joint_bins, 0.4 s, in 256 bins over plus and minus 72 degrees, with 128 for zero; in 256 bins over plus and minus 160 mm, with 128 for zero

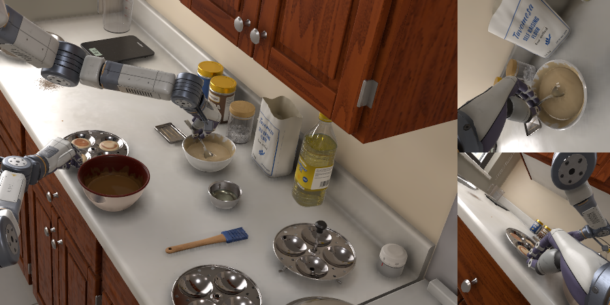R joints 18 -4 -93 79 -61 -35 86, 283 306 28, 37 52 -77, 44 63 64, 0, tips 15 37 125, 21 51 126, 4 52 124, -13 49 122, -28 49 109. L joints 38 30 -38 72 5 -83 44, 629 386 79, -21 31 -93, -87 -49 4, 4, tips 15 -38 124, 21 -57 125, 4 -56 125, -12 -55 121, -28 -53 109. Torso joints 907. Base. Camera 393 -1184 1073, 17 82 -55, 98 -12 12

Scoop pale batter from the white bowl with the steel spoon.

128 128 128 128 128 128 128 1 128 128 128 128 128 128 128 128 128 128 128 128 128 128 128 124 131 132 133 133 136 133 0 130 128 128 128 128 128 128 128 128 128 128 128 128 128 128 129 128 128 128
